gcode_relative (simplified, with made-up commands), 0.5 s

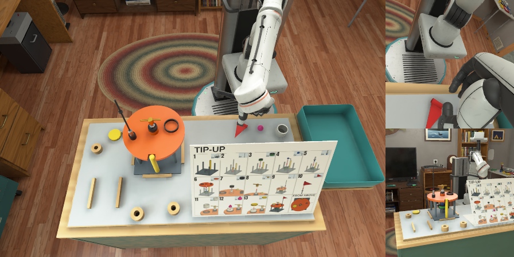R 453 -185 70, 10 -6 -99, -75 65 -11, 12, tips 24 42 155, 25 90 156, 9 62 105, -14 57 94, -30 55 85. Camera 920 -484 892, -48 9 -87, 20 98 -1

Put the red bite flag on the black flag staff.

G91 G1 X1.3 Y1.1 Z-12.5 A0.1 B0.3 C-0.8 S12.1
